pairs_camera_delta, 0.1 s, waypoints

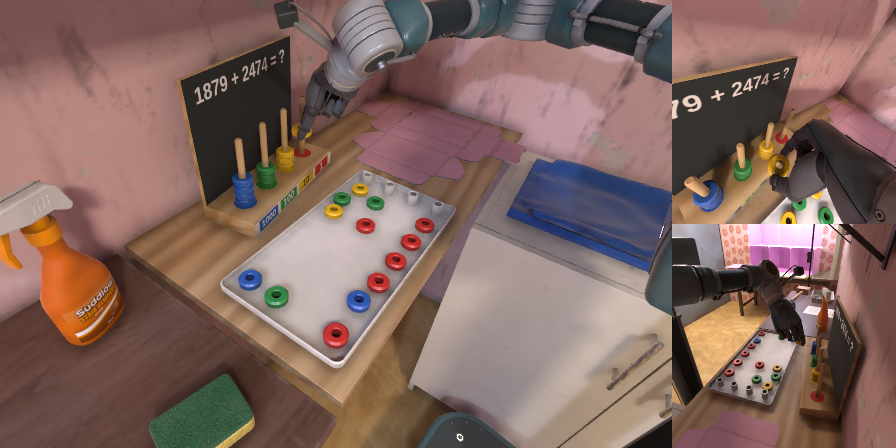R -57 -172 648, -44 68 59, 3 -64 77, 17, tips 15 24 124, 15 68 125, 7 45 63, -10 42 56, -22 42 51. Camera 457, 6 -76 -65

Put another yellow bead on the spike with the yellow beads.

position x=-12 y=-62 z=+37 rotation rx=+0.5 ry=+5.2 rz=+4.2 grip=-14 thumb thumb_x=+1 thumb_y=+12 thumb_z=-3 index index_x=+1 index_y=-10 index_z=-3 middle middle_x=+0 middle_y=+0 middle_z=+0 ring ring_x=+0 ring_y=+0 ring_z=+0 little little_x=+0 little_y=+0 little_z=+0
